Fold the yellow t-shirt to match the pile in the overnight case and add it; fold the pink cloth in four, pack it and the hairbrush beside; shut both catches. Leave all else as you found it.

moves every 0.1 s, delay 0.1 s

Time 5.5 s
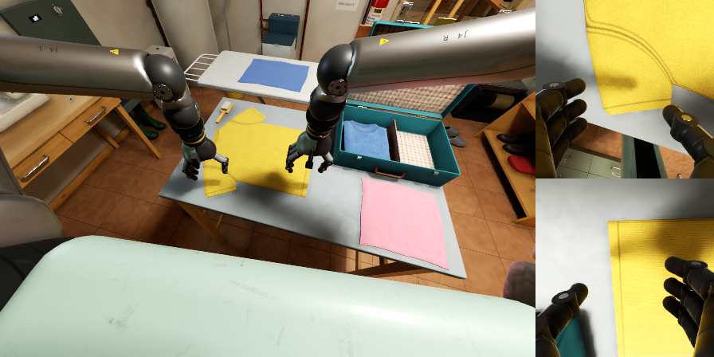C558 R533618332500600500403500522076t500453645i523547646m500547646r477547646e594518300 L454623332500600500600500505077t500549645i523454646m500454646r477454646e390526307 E508558

R495510491t500501500i500495500m500495500r500495500 L502506491500498500500t500496500i500505500m500505500r500505500
R496510492500501500500t500505500i500495500m500495500r500495500 L502506492501498500500t500493500i500505500m500505500r500505500
R496511491t500508500i500495500m500495500r500495500 L502506492501498500500t500492500i500505500m500505500r500505500
R496510491500501500500t500505500i500495500m500495500r500495500e495504503 L501506491500497500500t500495500i500505500m500505500r500505500
R496510491t500505500i500495500m500495500r500495500 L501506492500497500500t500495500i500505500m500505500r500505500
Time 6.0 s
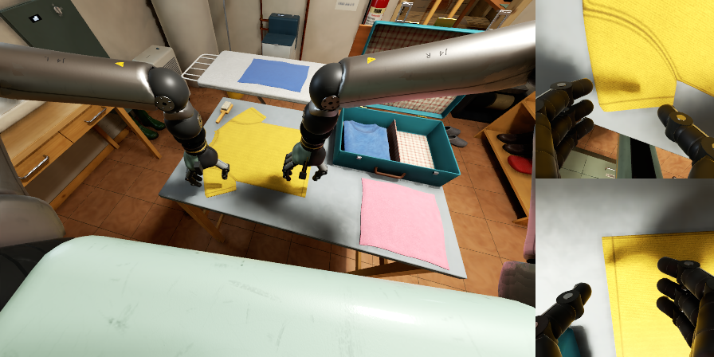C558 R530624328500600500403500525065t500457645i523540646m500540646r477540646e592522302 L454627328500600501600500509063t500542645i523461646m500461646r477461646e390528308 E508558

R495510491501501500500t500505500i500495500m500495500r500495500 L502506492500497500500t500495500i500505500m500505500r500505500
R495510492i500495500m500495500r500495500 L502505492500498500500t500495500i500505500m500505500r500505500e504501503
R496509492500501500500t500505500i500495500m500495500r500495500 L502505493500498500500t500495500i500505500m500505500r500505500e502499502
R497508493t500505500i500495500m500495500r500495500 L502505493t500495500i500505500m500505500r500505500
R498506494500501500500t500505500i500495500m500495500r500495500 L501503494500499500500t500495500i500504500m500504500r500504500
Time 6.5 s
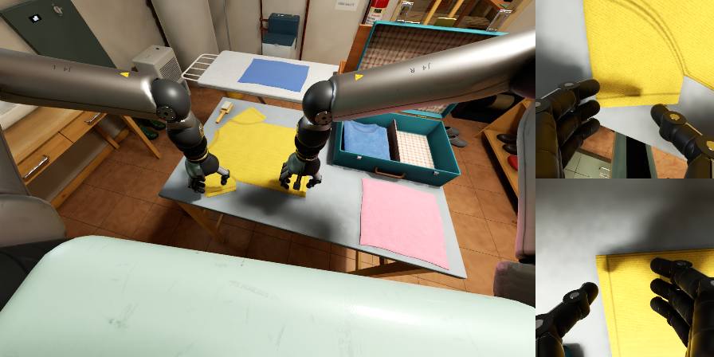C558 R527630324500600500404500526051t500464645i523533646m500533646r477533646e590524304 L455631324500600500599500514050t500536645i523468647m500468647r477468647e390529308 E508558

R499503496t500502499i500499500m500499500r500499500 L501501496500499500500t500497500i500501500m500502500r500502500
R500501497t500510498i500495499m500495499r500495499 Lt500490498i500505499m500505499r500505499
Rt500502500i500499500m500499500r500499500 L501500499t500499500i500501500m500501500r500501500
Rt500504500i500498500m500498500r500498500 Lt500497500i500502500m500502500r500502500
Rt500499501 Lt500502500i500499500m500499500r500499500
